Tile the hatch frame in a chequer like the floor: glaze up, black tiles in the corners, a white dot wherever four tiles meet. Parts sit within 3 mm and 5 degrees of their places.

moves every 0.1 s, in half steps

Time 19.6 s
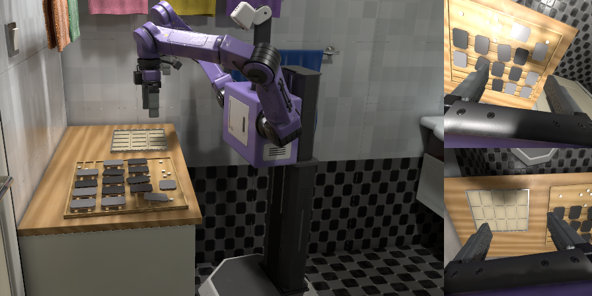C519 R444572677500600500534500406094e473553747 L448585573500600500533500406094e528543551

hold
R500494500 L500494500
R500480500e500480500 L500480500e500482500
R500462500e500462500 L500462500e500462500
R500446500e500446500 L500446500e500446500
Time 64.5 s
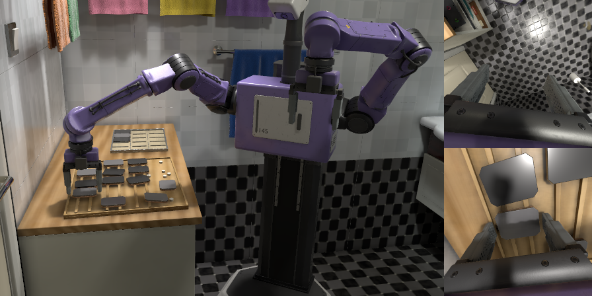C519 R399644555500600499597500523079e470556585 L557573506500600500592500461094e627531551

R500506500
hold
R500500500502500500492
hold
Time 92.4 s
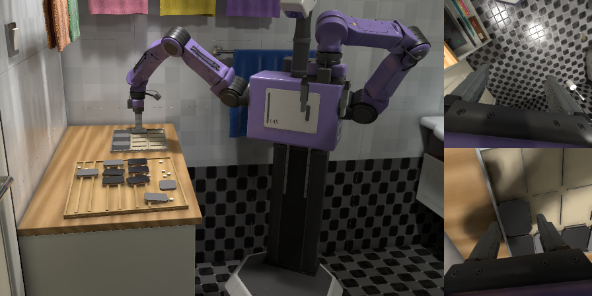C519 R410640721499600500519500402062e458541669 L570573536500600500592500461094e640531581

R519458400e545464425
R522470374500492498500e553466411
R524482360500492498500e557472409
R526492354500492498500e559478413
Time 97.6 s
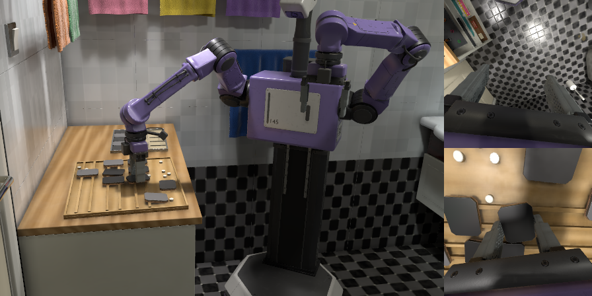C519 R435642581501600500544499410052e499546615 L569573536500600500592500461094e640531581

R494454534502502500500
R489456568500504500500e512466524
R483464600500506500500
R478474624500508500500
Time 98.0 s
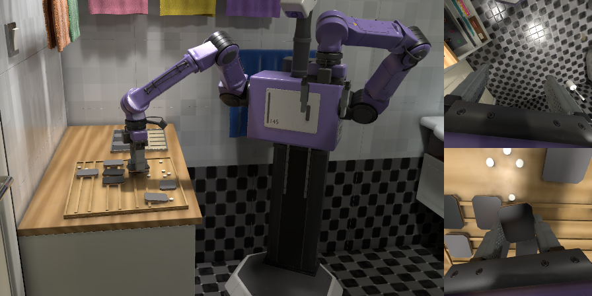C519 R433636592500600499542499409052e501541619 L570573536500600500592500461094e640531581

R476484636500510500500
R476492642502510500500
R476498644502508500500e481470538
R476500644502508500500e477474538
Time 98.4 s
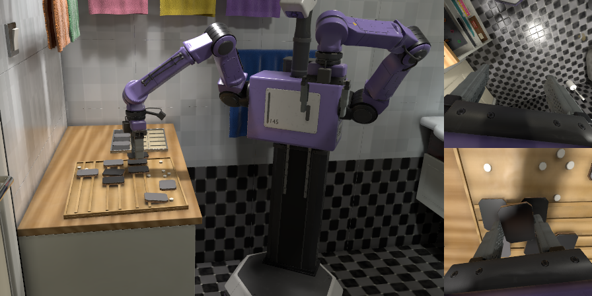C519 R429634614500600500538499407052e499534625 L570573536500600500592500461094e640531581

R476500646502508500500e473476538
R476500646500510500500e467478542
R476500644500510500500
R476500644500510500500
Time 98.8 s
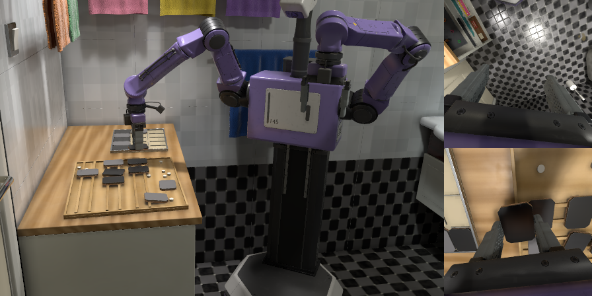C519 R425634637500600499533499406052e493531632 L570573536500600500592500461094e640531581

R476500644502508500500
R476500646502508500500
R476500646502508502500e451494551
R476500646502510502500e449498553
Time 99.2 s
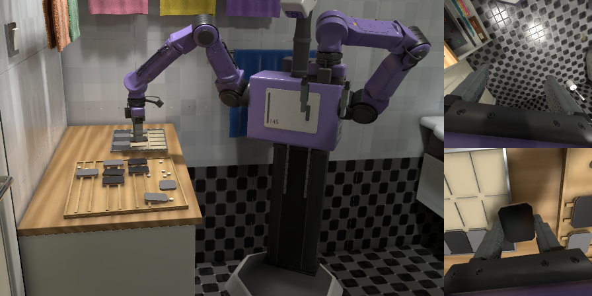C519 R421634660500600499529499404052e486528641 L570573536500600500592500461094e640531581

R476500644502510502500e449502555
R476500644502510500500e447504561
R476502646502508500500e445508565
R474506646502508500500e443514571
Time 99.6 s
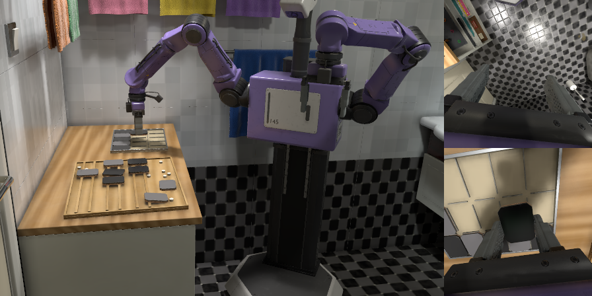C519 R417635683500600499524499403052e477529651 L570573536500600500592500461094e640531581

R474510644502508500500e443518573
R476518632502508500500e445524571
R480524614502508502500e451526563
R485530586e457526549
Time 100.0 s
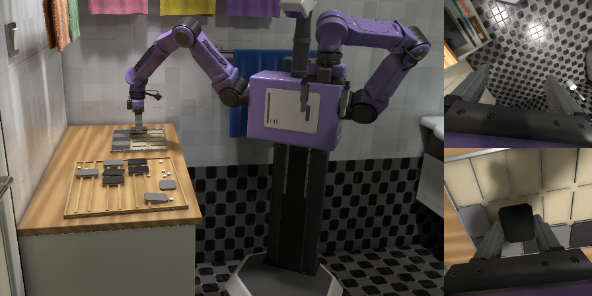C519 R413638704501600499520499402052e468532662 L570573536500600500592500461094e640531581

R489532558e462528529
R492530532e470526508
R496526516e476524496
R498516506
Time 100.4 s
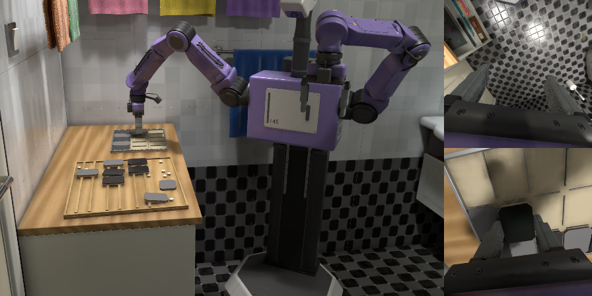C519 R412643709500600500519500402052e463536666 L570573536500600500592500461094e640531581

hold
R500502500
hold
hold
R500506500498502500500
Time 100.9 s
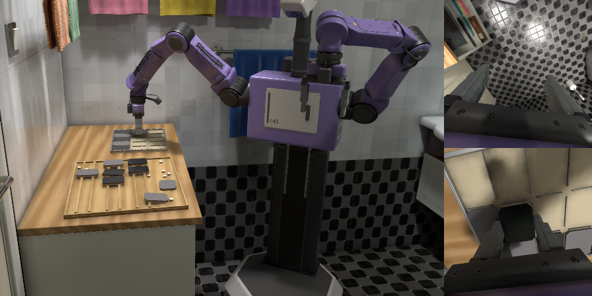C519 R412643709500600500519500402052e462537665 L570573536500600500592500461094e640531581

R500512500498502498500
R500514500
R500512500500500500510
R500508500500500500500
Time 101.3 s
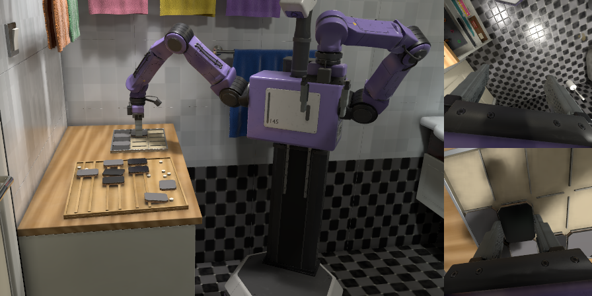C519 R412645709500600499518499402052e461538666 L569573536500600500592500461094e640531581

hold
hold
hold
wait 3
R500486500
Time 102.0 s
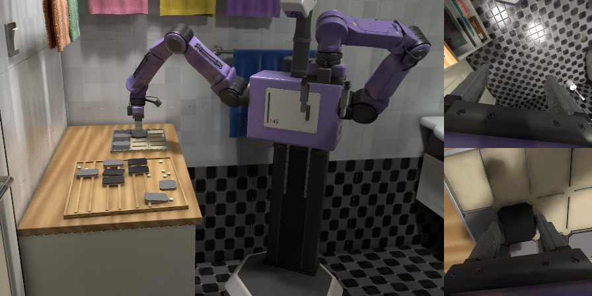C519 R412646709500600499518499402062e461538666 L570573536500600500592500461094e640531581

R500472496
R498456486
R496450468
R487450434
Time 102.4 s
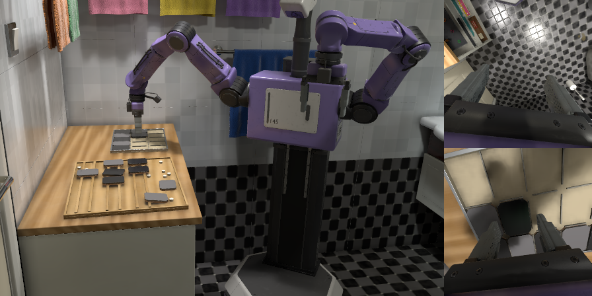C519 R412640708500600499518499402062e463536664 L570573536500600500592500461094e640531581

R481458402500498500500e533486438
R476470376
R474482364
R474492358500498500500
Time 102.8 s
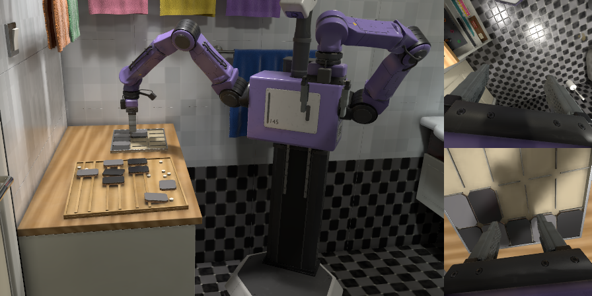C519 R408635691500600500519500402062e468534654 L570573536500600500592500461094e640531581

R472498358
R474500356e517514438
R472500356500498500500e515518440
R472500356e513522442
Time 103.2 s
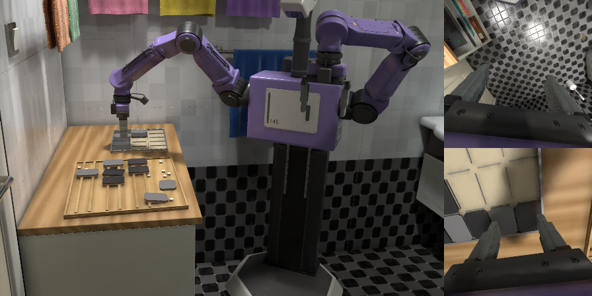C519 R404634668500600500519500402062e472536644 L570573536500600500592500461094e640531581

R472500356498498500500e511524448
R474500356498498500500e507528452
R474500356e503530456
R472500356498498500500e501534458
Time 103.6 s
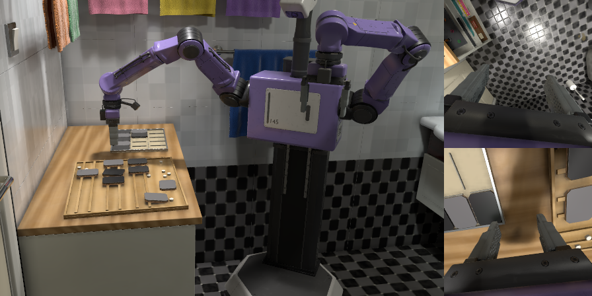C519 R400634645500600500520500402062e473540636 L570573536500600500592500461094e640531581

R472500356e495538460
R472500356498498500500e491544462
R474502356
R474504358500496500500
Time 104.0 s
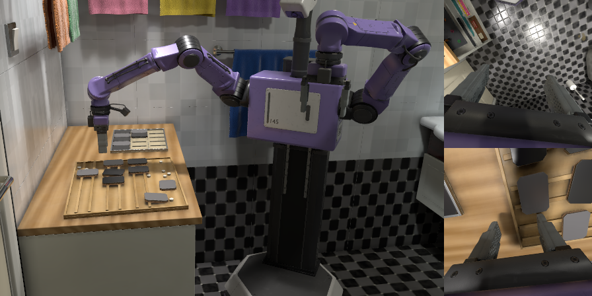C519 R395634622500600500521500402062e472547629 L570573536500600500592500461094e640531581

R474508360
R474512372
R478516388
R483518416498500502500
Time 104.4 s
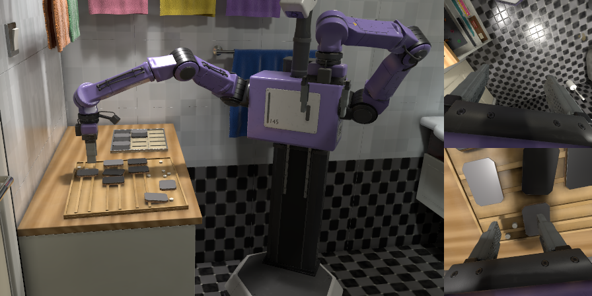C519 R391636601501600501523501403062e467557626 L570573536500600500592500461094e640531581

R487520444
R494522470
R496522486
R498516494
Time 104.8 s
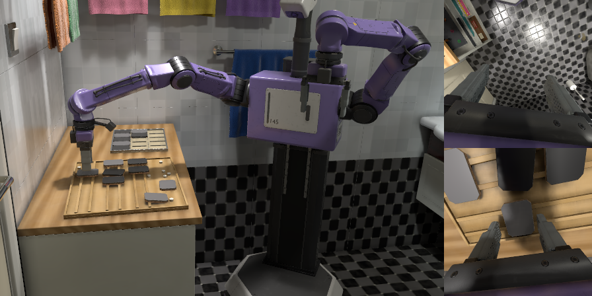C519 R390639594500600500523500403062e465563625 L570573536500600500592500461094e640531581

hold
R500504500
hold
hold
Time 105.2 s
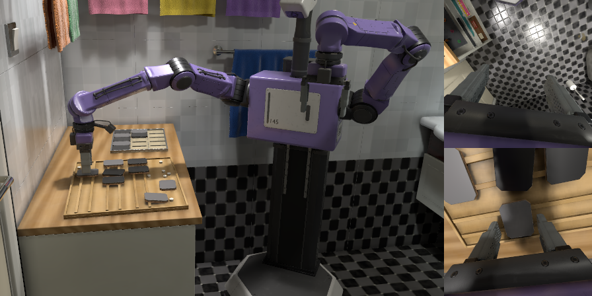C519 R390641594500600500523500403062e465564624 L570573536500600500592500461094e640531581

hold
R500508502
R500518502500498500500
R500522502
R500520500
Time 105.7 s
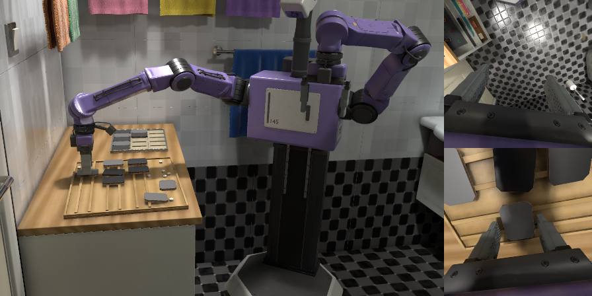C519 R390643594500600500523500403062e465565624 L570573536500600500592500461094e640531581

hold
hold
hold
R500500500500500500492
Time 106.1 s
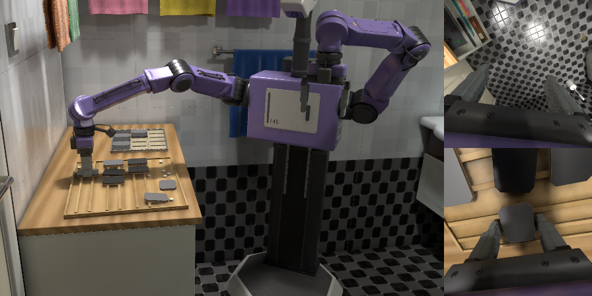C519 R390644594500600500523500403062e464565624 L570573536500600500592500461094e640531581

hold
hold
R500500500500500500492
hold
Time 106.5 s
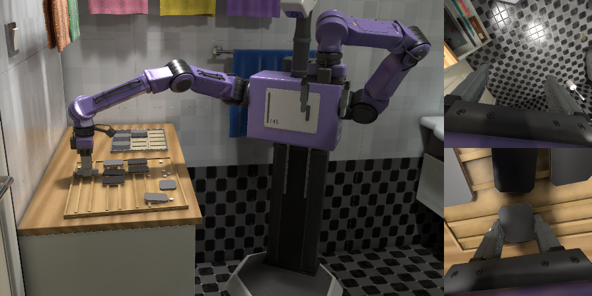C519 R390644594500600500523500403052e464565624 L570573536500600500592500461094e640531581

hold
hold
R500500500500500500492
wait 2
R500486500
R500472502e506490498
R504458514
R508454532
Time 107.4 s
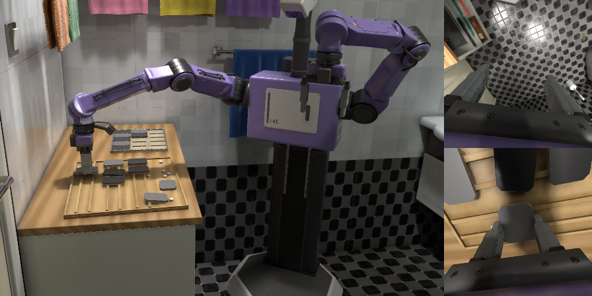C519 R390641594500600500524500403052e465564624 L569573536500600500592500461094e640531581

R517456564500502500500
R525464596
R532474620
R534484634e534430524
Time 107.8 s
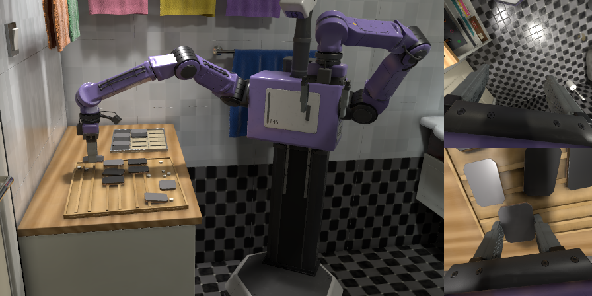C519 R393635607499600499523500403052e470553626 L570573536500600500592500461094e640531581

R536492639502502498500e528440526
R536498641e522448528
R536498641e518450532
R538500641500502500500e513454536
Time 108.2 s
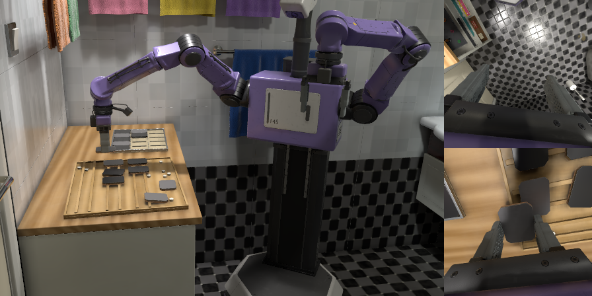C519 R398634629500600500522500402052e474543631 L570573536500600500592500461094e640531581

R538500641500502500500e509460540
R538500641e505464542
R536500639502502500500
R536500639502504500500
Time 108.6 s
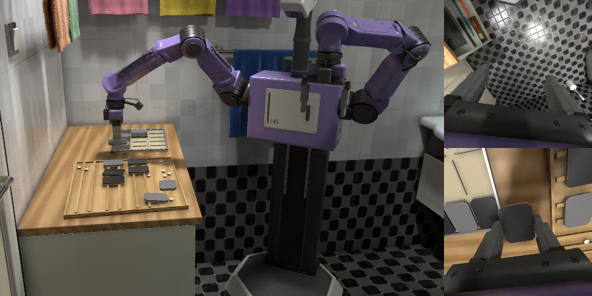C519 R404634651500600499521499402052e475537637 L570573536500600500592500461094e640531581

R536500639
R536502639e489480552
R536506639e485484554
R536512637500502500500e479490554
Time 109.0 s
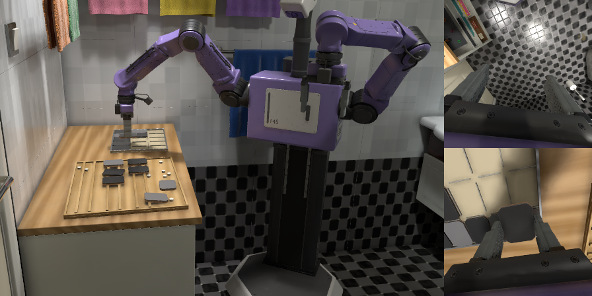C519 R409635673499600500520500402052e474533646 L570573536500600500592500461094e640531581

R534518626
R530524610
R521530582502502500500
R515532556
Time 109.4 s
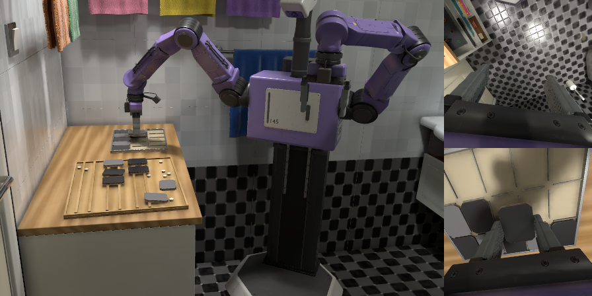C519 R414638692500600499519499402052e470532655 L570573536500600500592500461094e640531581

R508532532
R504528516
hold
hold
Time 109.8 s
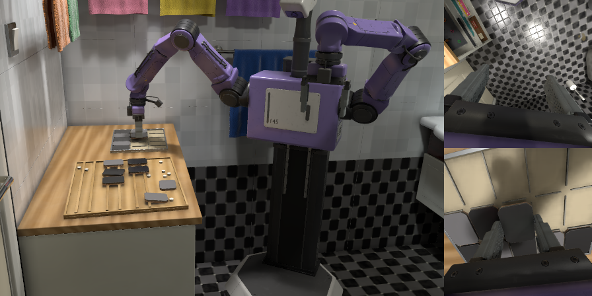C519 R415643696500600500518500402052e467534657 L570573536500600500592500461094e640531581

R500502500
hold
hold
R500506498
R500512498500500498500
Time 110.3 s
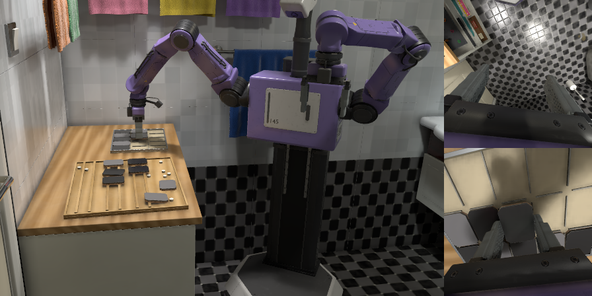C519 R415644696500600500518500402052e467534657 L570573536500600500592500461094e640531581

R500516498
R500514500500500498510
R500508500500500500500
hold
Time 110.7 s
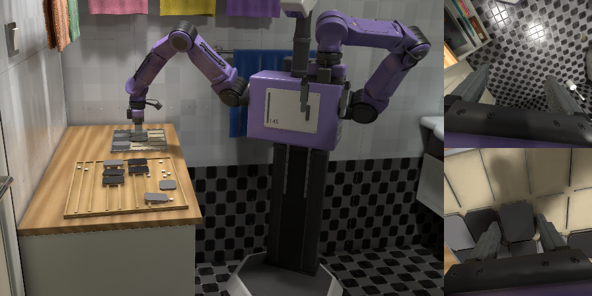C519 R415646696500600500518500402062e465535658 L570573536500600500592500461094e640531581

hold
hold
hold
R500486500
R500472498500498500518
